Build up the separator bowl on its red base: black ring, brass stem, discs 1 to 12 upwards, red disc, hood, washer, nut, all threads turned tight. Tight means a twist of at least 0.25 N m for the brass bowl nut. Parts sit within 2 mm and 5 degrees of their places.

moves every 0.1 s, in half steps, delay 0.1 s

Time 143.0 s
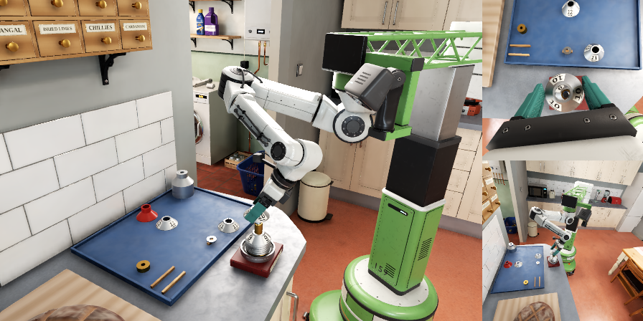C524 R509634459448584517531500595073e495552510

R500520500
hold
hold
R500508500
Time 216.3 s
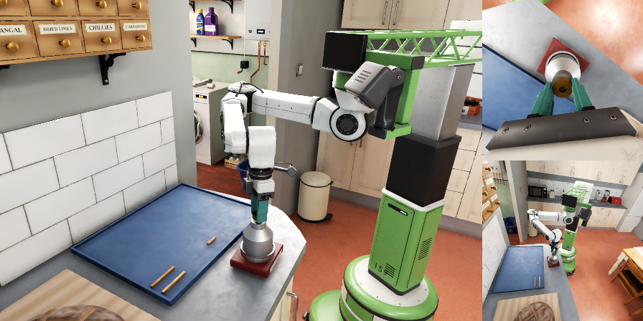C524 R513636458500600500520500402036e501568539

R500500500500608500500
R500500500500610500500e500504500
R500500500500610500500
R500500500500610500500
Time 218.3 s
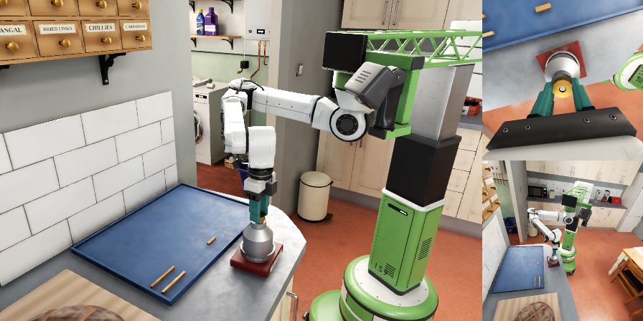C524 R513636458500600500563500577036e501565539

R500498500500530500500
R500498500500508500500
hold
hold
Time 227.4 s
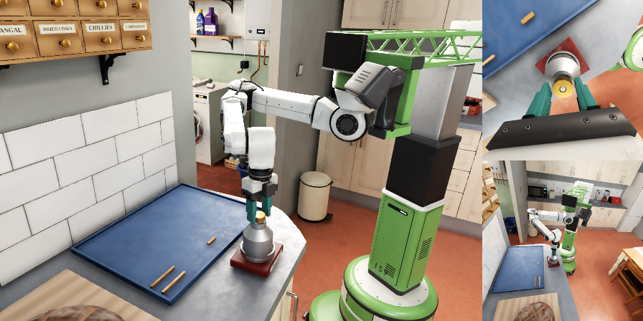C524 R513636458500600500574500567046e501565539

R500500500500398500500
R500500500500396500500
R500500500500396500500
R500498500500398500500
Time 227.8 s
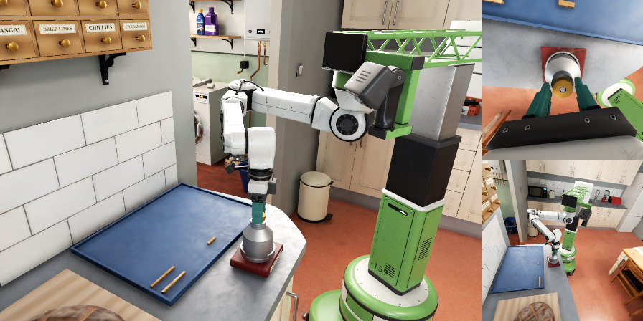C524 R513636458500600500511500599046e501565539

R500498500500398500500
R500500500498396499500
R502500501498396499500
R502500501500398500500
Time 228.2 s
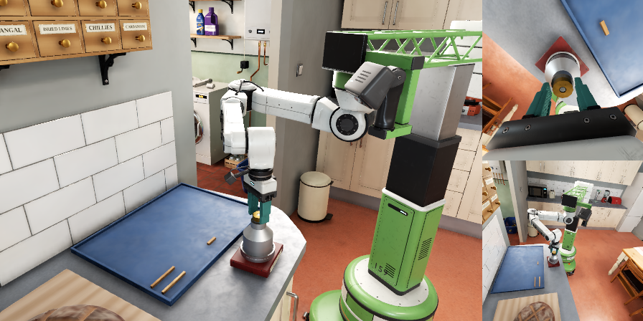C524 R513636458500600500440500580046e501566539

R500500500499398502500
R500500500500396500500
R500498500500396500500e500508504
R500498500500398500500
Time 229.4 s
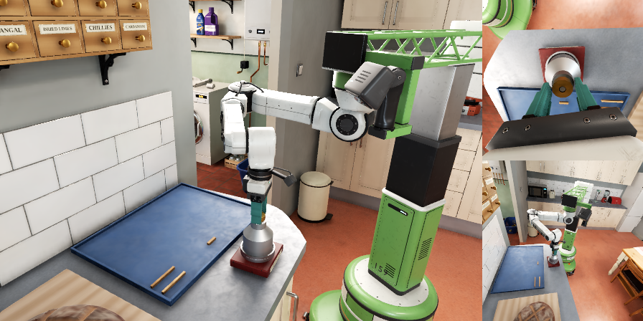C524 R513636458500600500479500402046e501567539

R500500500500464500500
hold
R500498500500500500460
R500500500500502500460
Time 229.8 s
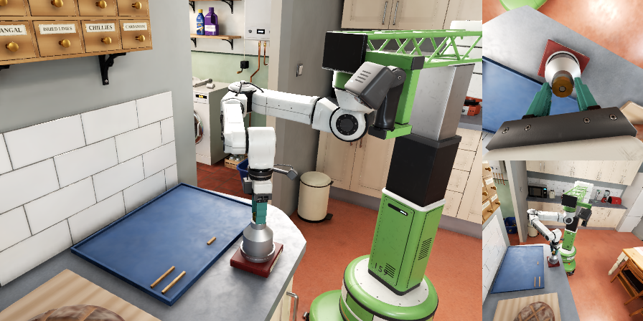C524 R513636458500600500514500401046e501567539

R500500500500502500460
R502500501500500500460
R500498500500500500463
hold
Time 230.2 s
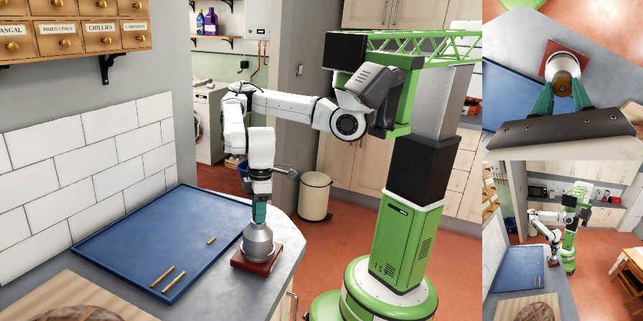C524 R513636458500600500514500401037e501567539

hold
R500498500500526500500
R500500500500564500500e500506500
R500500500500590500500
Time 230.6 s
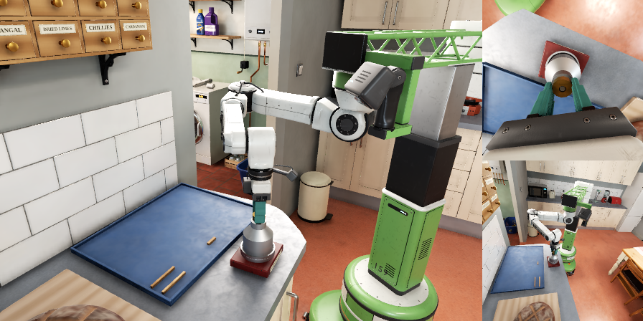C524 R513636458500600500500500400036e501567539

R500500500500598500500
R501500498500600500500
R501500498500600500500
R501500498500600500500
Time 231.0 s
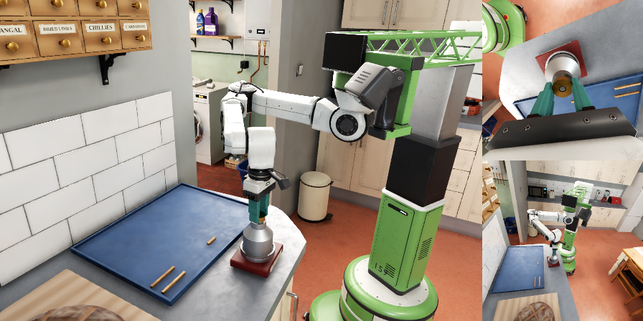C524 R513636459500600500434500425036e501567540

R501500498500598500500
R501500498500598500500
R501500498500600500500e498506499
R499500497500600500500
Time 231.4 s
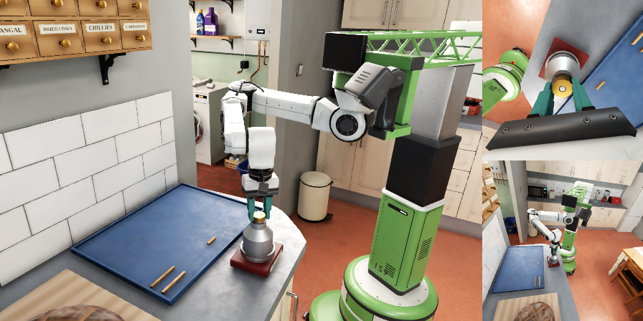C524 R513636459500600500401500488036e501566539

R499500497500600500500
R499500497500600500500
R499500497500598500500
R499500497500598500500
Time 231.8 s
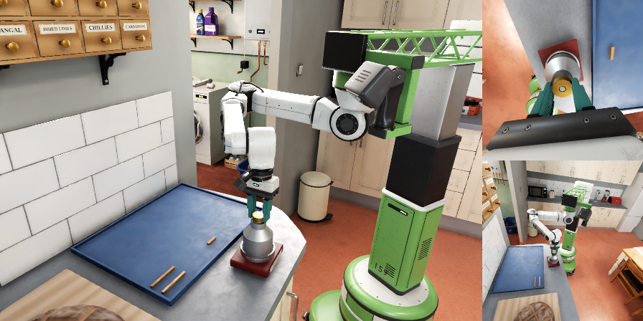C524 R513637459500600500424500565036e501567539

R498500499500600500500
R498500499499586502500
R498498499499562502500
R498498499500546500500
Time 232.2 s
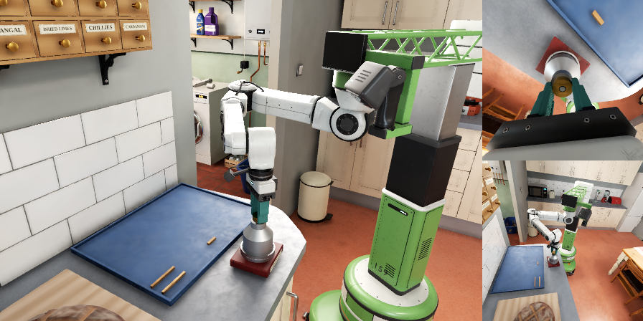C524 R513637459500600500470500595036e501566539

R498498499500540500500
R498498499499530502500
hold
hold
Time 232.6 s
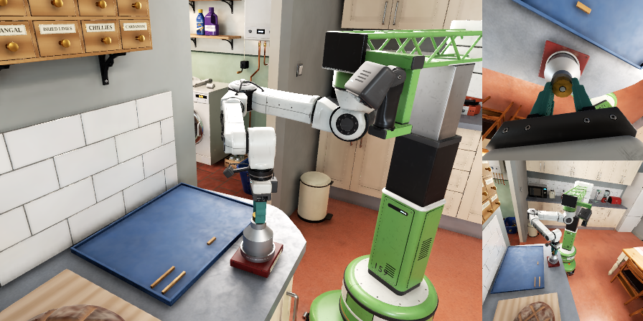C524 R513637458500600500494500600037e501566539

R498498499500504500500
R498498499500510500500
R498498499500514500500
R498498499500512500500
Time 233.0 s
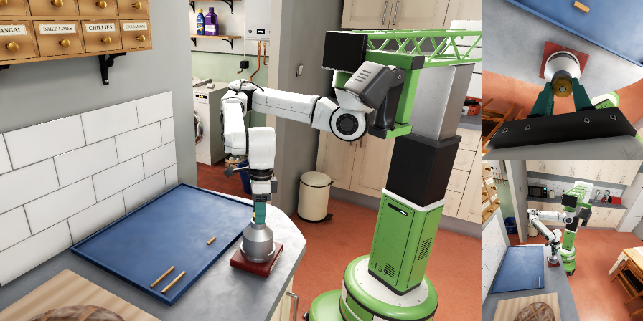C524 R513637458500600500498500600037e501566539

hold
hold
R498498499500504500524
hold
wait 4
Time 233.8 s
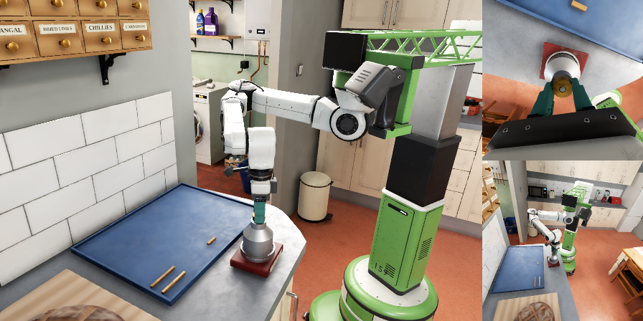C524 R513637458500600500501500600036e501566539

hold
hold
R502500501
hold
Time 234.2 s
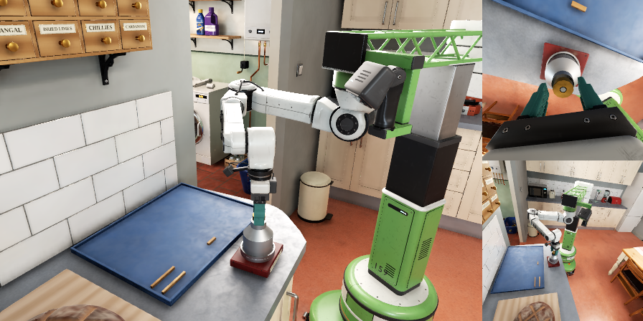C524 R513636458500600500502500600061e501566539

R500498500
R500486500
R500472500
R502452501
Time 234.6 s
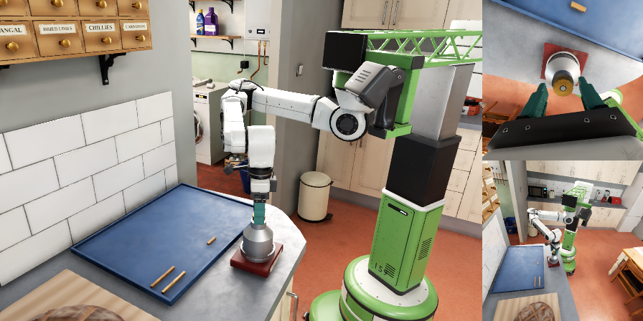C524 R513635458500600500502500600061e501565539

R500434500
R502418501
R500410500
R500414500e512460507
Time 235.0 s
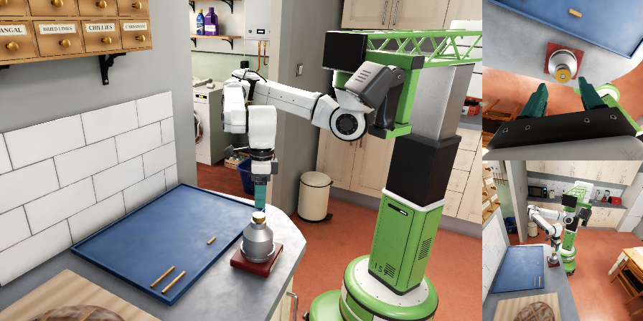C524 R513620458500600500502500600061e503557540

R500426500
R500446500
R500462500
R500482500
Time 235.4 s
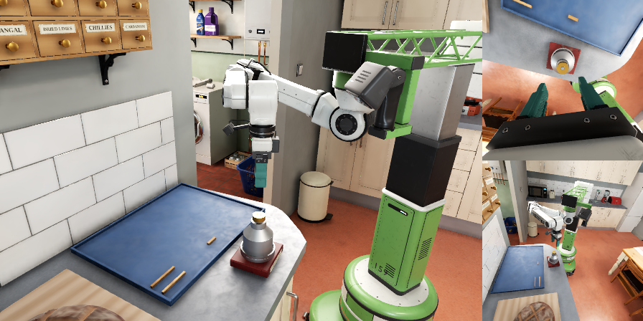C524 R513605458500600500502500600061e505548541

hold
hold
hold
hold
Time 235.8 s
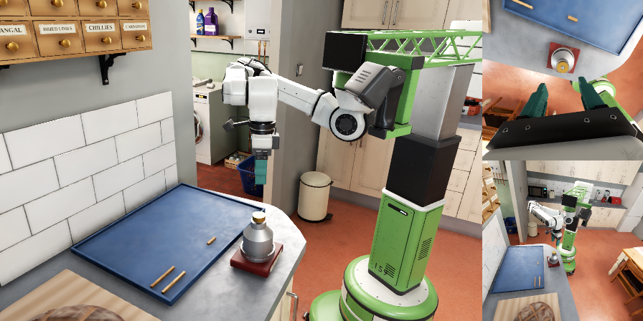C524 R513604458500600500502500600061e506548541

hold
hold
hold
hold
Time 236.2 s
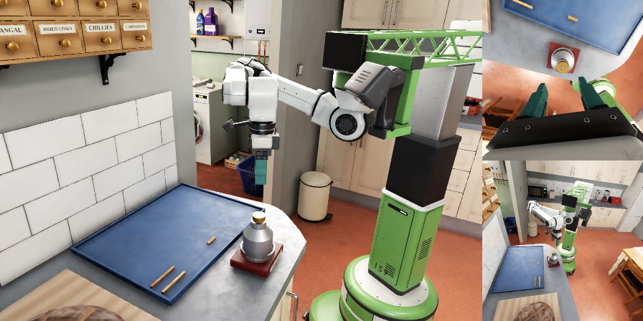C524 R513604458500600500502500600061e506548541

done
